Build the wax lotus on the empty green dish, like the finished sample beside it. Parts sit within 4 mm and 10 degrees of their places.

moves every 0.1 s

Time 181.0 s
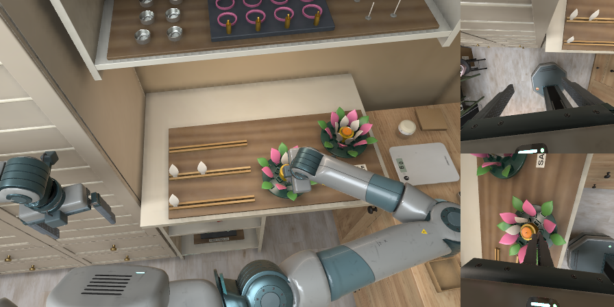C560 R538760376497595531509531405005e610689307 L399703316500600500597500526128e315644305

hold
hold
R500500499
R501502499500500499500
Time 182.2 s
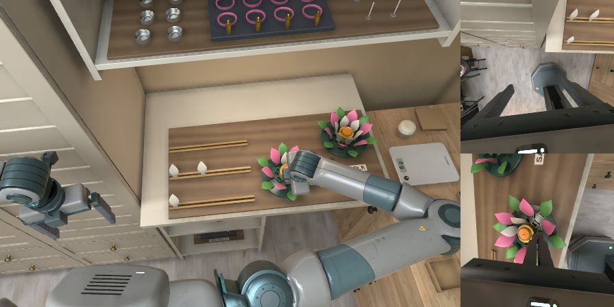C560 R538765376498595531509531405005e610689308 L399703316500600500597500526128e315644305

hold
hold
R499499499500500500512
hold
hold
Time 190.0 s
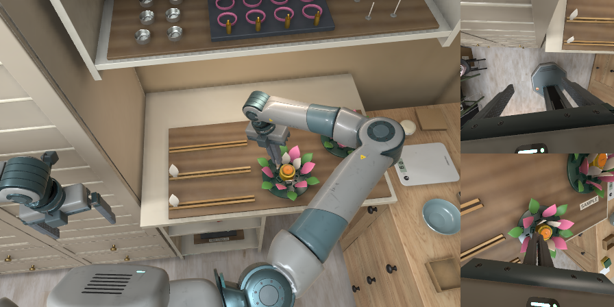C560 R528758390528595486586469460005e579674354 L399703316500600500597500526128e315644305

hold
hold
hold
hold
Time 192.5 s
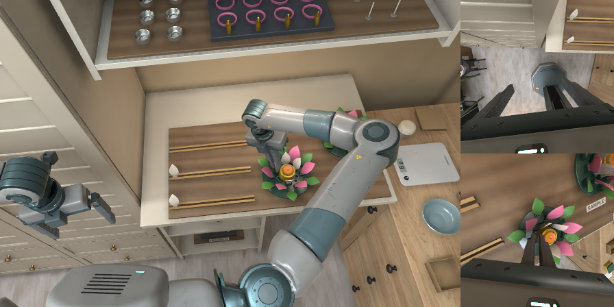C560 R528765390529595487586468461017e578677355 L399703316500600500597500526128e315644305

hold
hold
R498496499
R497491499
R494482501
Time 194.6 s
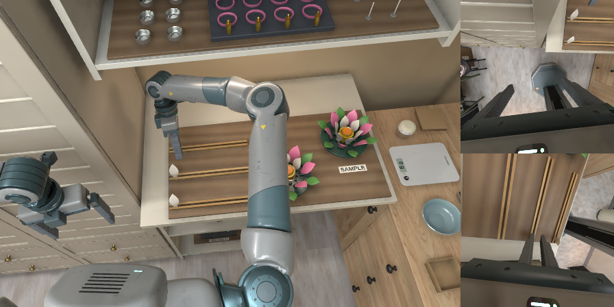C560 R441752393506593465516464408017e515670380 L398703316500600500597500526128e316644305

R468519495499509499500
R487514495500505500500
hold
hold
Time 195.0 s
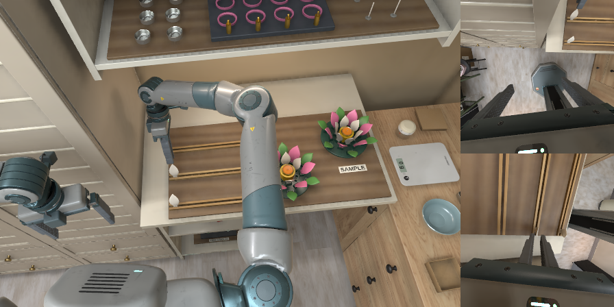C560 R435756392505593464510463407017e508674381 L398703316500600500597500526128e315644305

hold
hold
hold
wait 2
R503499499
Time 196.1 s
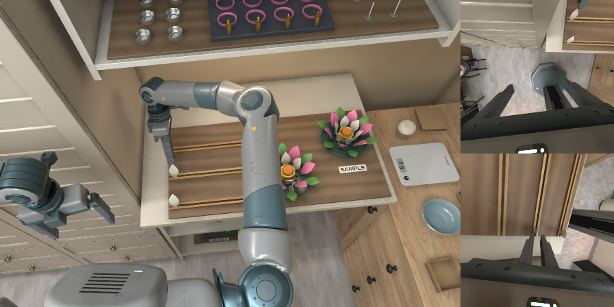C560 R436756392504593464510464407017e509674381 L398703316500600500597500526128e315644305

R502519492
R503526488502501501500
R503525488504501501500
R502520489505500501500
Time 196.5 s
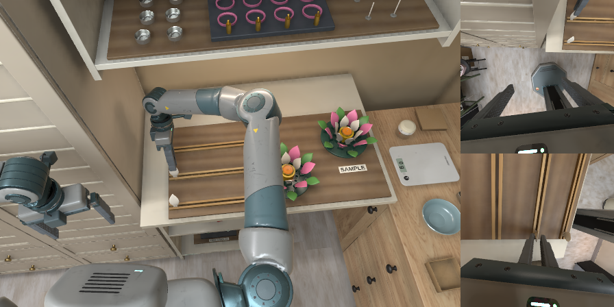C560 R436765389503594466509466406017e510677381 L399703316500600500597500526128e315644305

R502514492504500501500
R501507495
R501503498
hold
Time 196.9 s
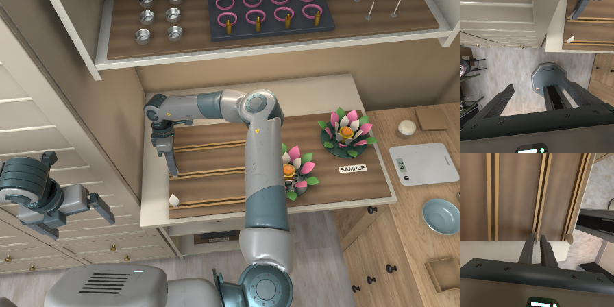C560 R437768387503595469509469405017e512678381 L398703316500600500597500526128e315644305

hold
hold
R500499499500500500497
hold
hold
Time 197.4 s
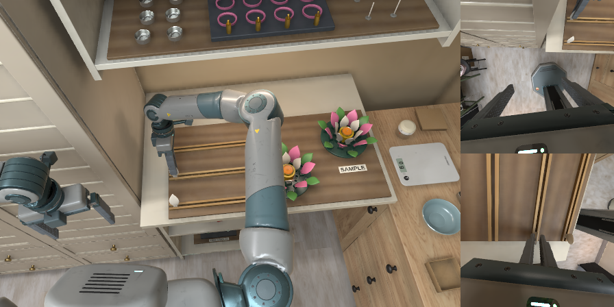C560 R436768387503595469509468406014e511678381 L399703316500600500597500526128e315644305

R501499499500500500497
hold
R501499499500500500497
hold
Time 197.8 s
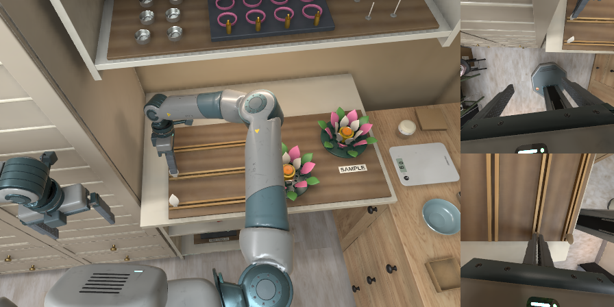C560 R437768387503595469509468406005e512678381 L399703316500600500597500526128e315644305

R501499499500500500497
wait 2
R501498499
R500493499
R500486499501500500508
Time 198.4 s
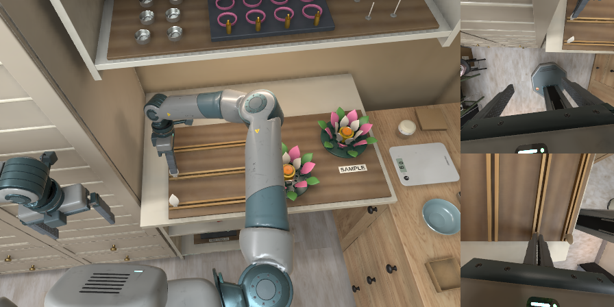C560 R437767387503595468509468406004e512678381 L399703316500600500597500526128e315644305

R500475499
R505466499501498500500
R524462498502488502500
R547463497504476505500
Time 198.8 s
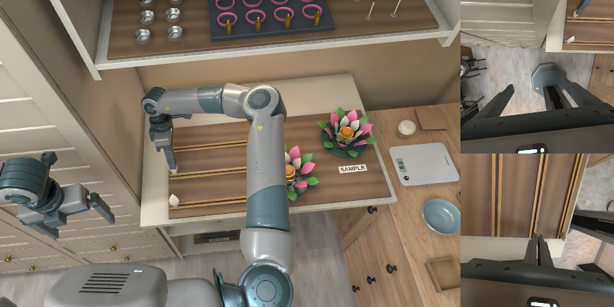C560 R438758387504595470513470405005e514672380 L398703316500600500597500526128e315644305

R566469496506464506500
R574474495506458506500
R575480495506454504500
R572483495506452503500e559490482
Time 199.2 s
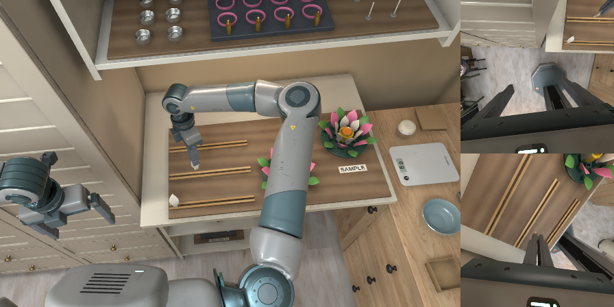C560 R462748385508598481555480419005e537666376 L399703316500600500597500526128e315644305

R569486495506451501500
R567487495505451500500
R568489495504451498500
R568490496503451496500
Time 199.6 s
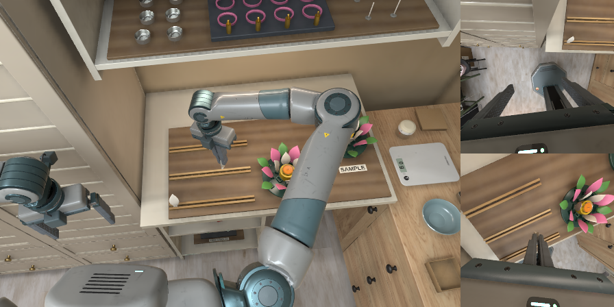C560 R485744383514599494591485462005e557664367 L399703316500600500597500526128e315644305

R569492496503451494500e555502469
R571495495503452493500e556505464
R574499495502453491500e558509459
R574506494501455490500
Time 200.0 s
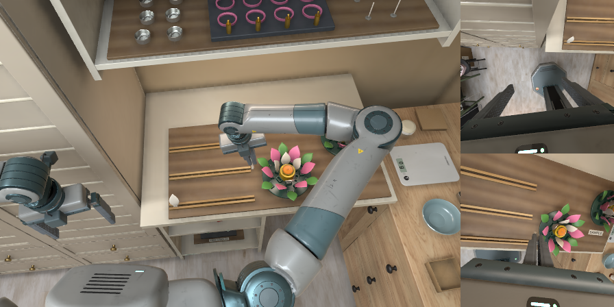C560 R509742382521598508596478517005e577666354 L399703316500600500597500526128e315644305

R566520495500460490500
R552533496500468491500
R531539497500480494500
R514537498500490497500
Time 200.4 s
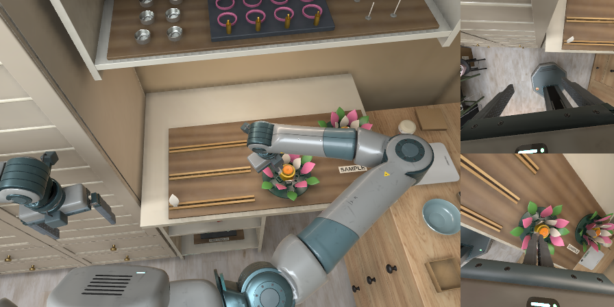C560 R529752380525595518579469552005e591674341 L399703316500600500597500526128e315644305

R503528499
R500519499
hold
R499503498
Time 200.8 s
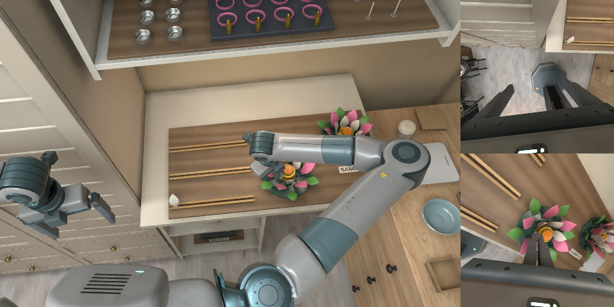C560 R530760380526595518577469555005e591678341 L399703316500600500597500526128e315644305

R499500498
hold
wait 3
R499499499
R498498499
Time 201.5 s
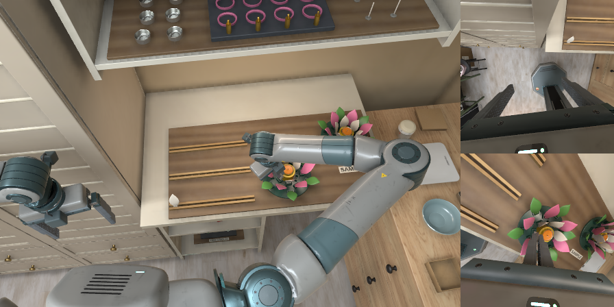C560 R529760380525595518578469555005e591678341 L399703316500600500597500526128e315644305

hold
hold
R499499499
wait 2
R500501499
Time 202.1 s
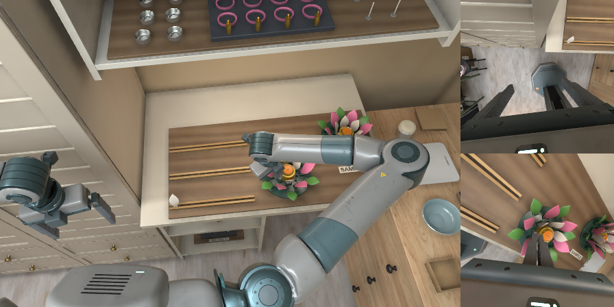C560 R529760380525595518578469555005e591678342 L399703316500600500597500526128e315644305

R499503499501499500500
R499508499
R499510499e498500503
R500510499
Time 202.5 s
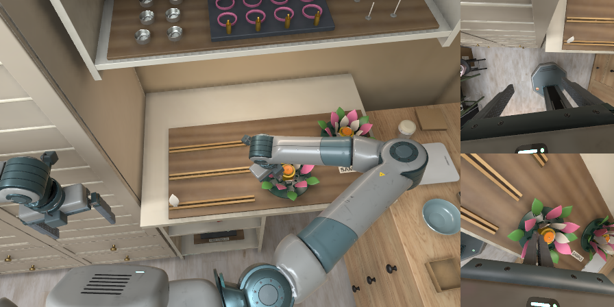C560 R529763380525595519577468555005e591679342 L399703316500600500597500526128e315644305

R500508499
hold
hold
hold
hold
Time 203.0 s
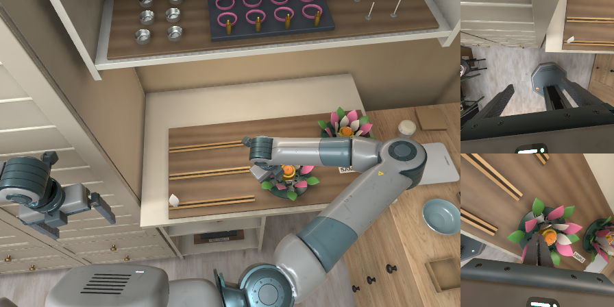C560 R529765380525595519577468555005e590679343 L399703316500600500597500526128e315644305

R499499499500500500512
hold
hold
hold
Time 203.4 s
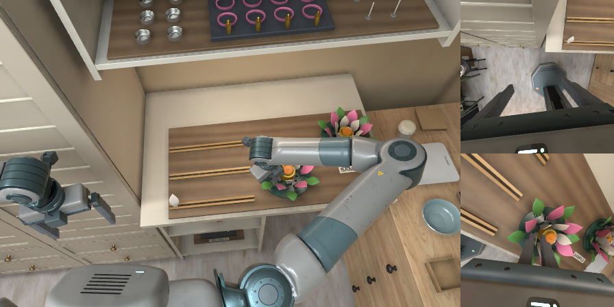C560 R529765380525595519577468555017e590679343 L399703316500600500597500526128e315644305

R499496498
R498491497
R496483495
R493474494
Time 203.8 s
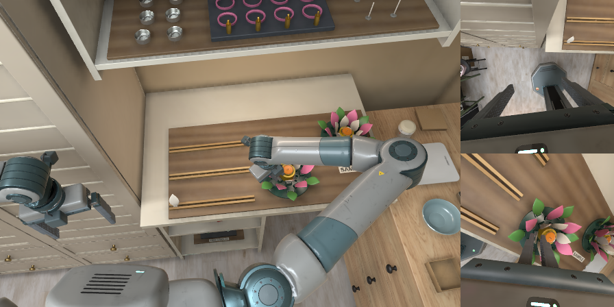C560 R528763380525595519577469555017e590678343 L399703316500600500597500526128e315644305

R483466492498498501500
R467462489493493501500
R450466487489487502500e467474529
R436476486485482503500e454476538
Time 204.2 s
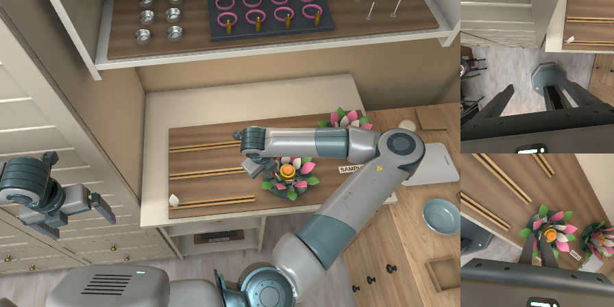C560 R519751377522596515574473562017e585672347 L399703316500600500597500526128e315644305

R427486485482478505500e448480540
R424494485481475507500e446488539
R423498484480474509500e447496536
R423501484480473511500e448503533
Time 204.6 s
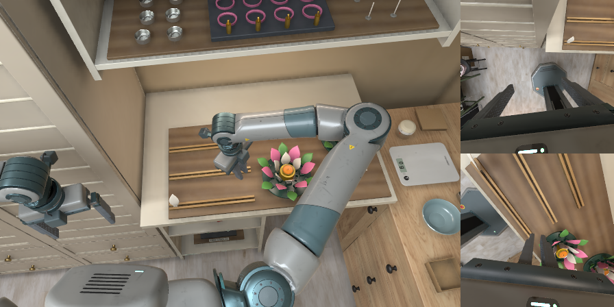C560 R494748373513599499554494584017e568667361 L399703316500600500597500526128e315644305

R423503484481472513500e446511531
R423505485482472514500e448514528
R423506485483473515500
R423508485484475515500
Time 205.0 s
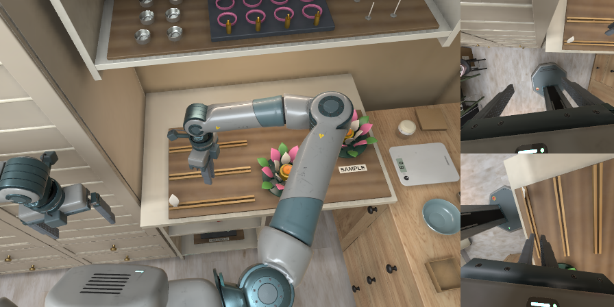C560 R468749369502598480523519595017e550670372 L399703316500600500597500526128e315644305

R427510485486478515500
R432513485489482514500
R447514486492486511500
R467515489496492507500
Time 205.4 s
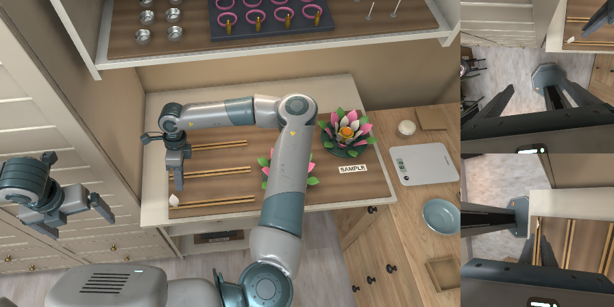C560 R444753365493594465496535594017e532679379 L398703316500600500597500526128e315644305

R485512492498496504500
hold
hold
hold
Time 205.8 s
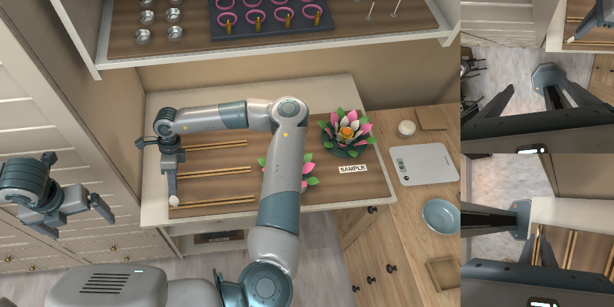C560 R440756363491593463492536593017e530683379 L399703316500600500597500526128e315644305

hold
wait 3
R502500499
hold
hold
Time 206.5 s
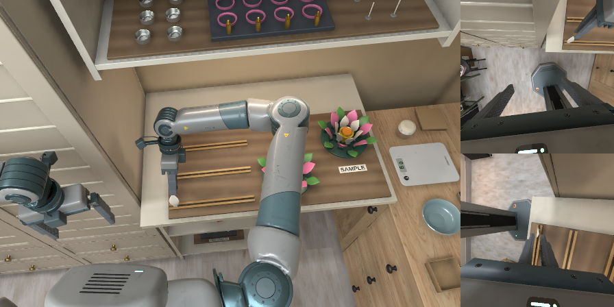C560 R440757363491593463492536593017e530683379 L399703316500600500597500526128e315644305

hold
R498509496e494503501
R495519493
R495525489502499500500
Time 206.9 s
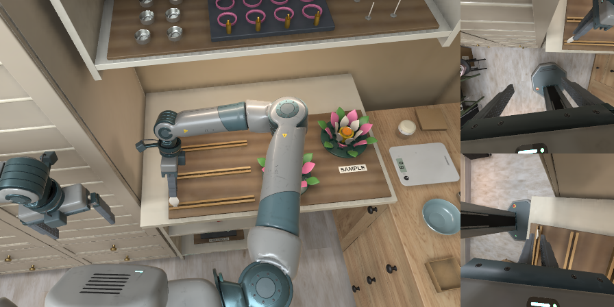C560 R439761362491593463492536593017e529684380 L399703316500600500597500526128e315644305

R497525488504499501500
R498519489504500501500
R499514492503500501500
R500507495
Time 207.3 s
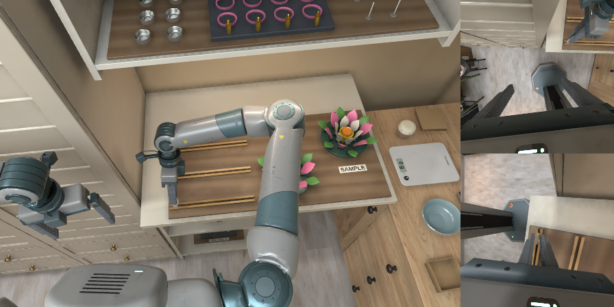C560 R438767359491594467491532594017e528687380 L399703316500600500597500526128e315644305

R500503497501500500500
hold
hold
hold
R501499500500500500497
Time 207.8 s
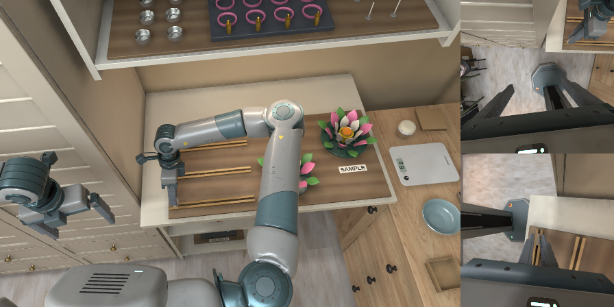C560 R438768359491594468491532594017e528687380 L399703316500600500597500526128e315644305

hold
hold
R501499499500500500497
hold
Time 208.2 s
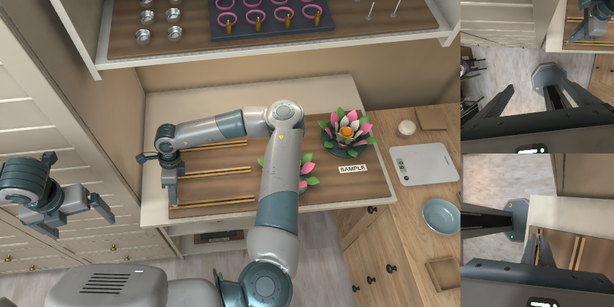C560 R438768359491594467491532594011e528687380 L399703316500600500597500526128e315644305

R500499499501500500497
hold
R500500499500500500497
hold
